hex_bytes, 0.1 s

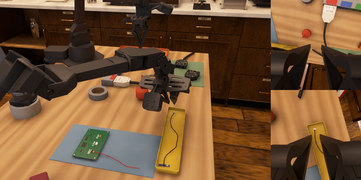R 108 435 662, 30 91 30, 89 -14 -44, 17. L 19 309 853, 6 100 -7, 15 6 99, 24. Camera 504, -1 51 86, 100 1 0

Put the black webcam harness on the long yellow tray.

7EB7EA756800800800BEB800800800800800800A28
